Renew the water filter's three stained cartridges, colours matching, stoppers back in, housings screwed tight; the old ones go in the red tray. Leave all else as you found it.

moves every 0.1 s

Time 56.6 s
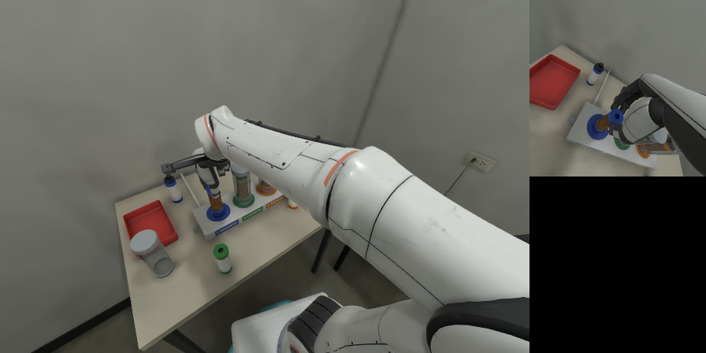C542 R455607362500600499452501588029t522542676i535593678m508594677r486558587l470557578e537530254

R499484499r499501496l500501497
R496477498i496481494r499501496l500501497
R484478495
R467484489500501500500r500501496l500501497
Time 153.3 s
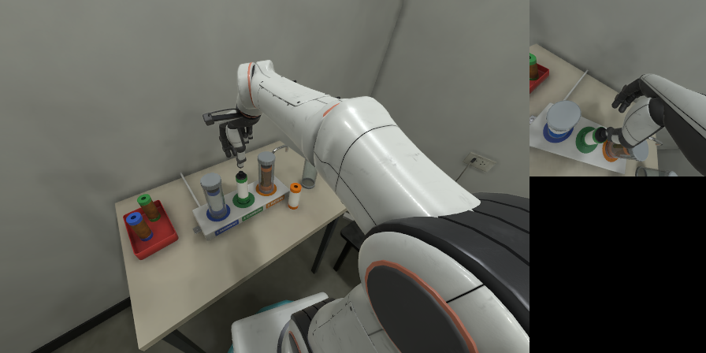C542 R473593385500600499452501588050t522531676i534602678m509602678r486557593l470556585e528528262

R516477505500501500500t500491500i500509500m500509500
R531478509t500488500i500512500m500512500
R544487514
R551495516500501500500
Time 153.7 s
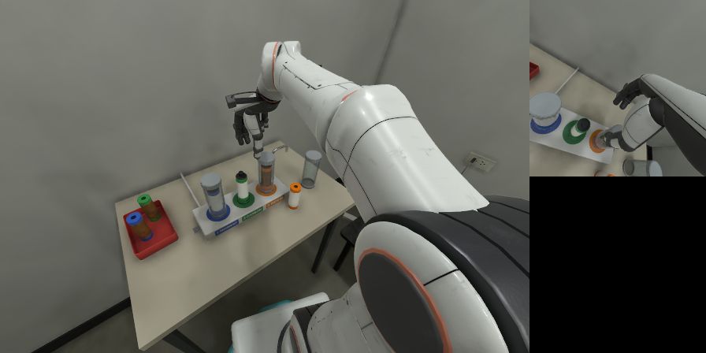C542 R485585389500600500452500588073t521520676i534613678m509614678r486557593l470556585e527528262

R551500516
R552503516500501500500
R552505516
R551506516500502499500
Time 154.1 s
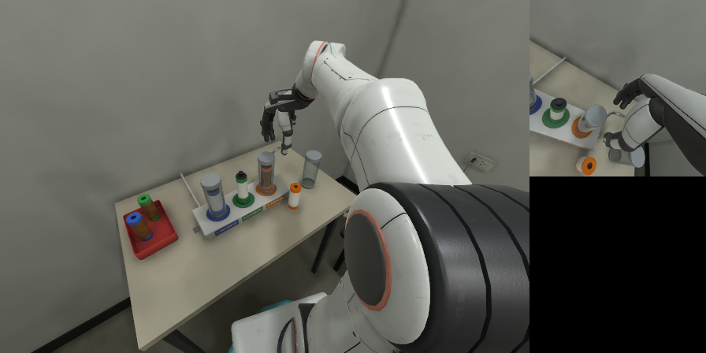C542 R507586396499600499453500588075t521518676i534614678m509615678r486557593l470556585e525528267

R551507516
R550508516
R550510516500501499500
R545510514
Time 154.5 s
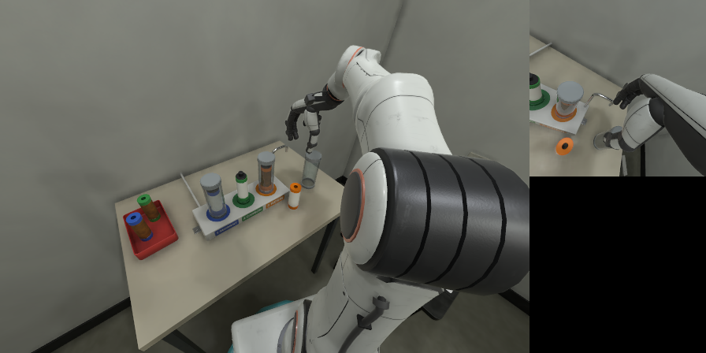C542 R531590404499600499455500589075t521518676i534614678m509615678r486557593l470556585e527528276

R538510511500501499500
R528510508
R519509506500501499500
R511508503
